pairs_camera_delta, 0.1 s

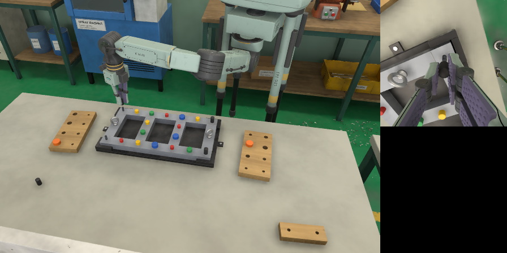R -283 -111 1206, -1 75 66, 57 -54 62, 12. Base. Camera 806, 1 -76 -66

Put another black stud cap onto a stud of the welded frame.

position x=+0 y=+1 z=+0 grip=-12 | base forward=+0 left=+0 turn_left=+0.0
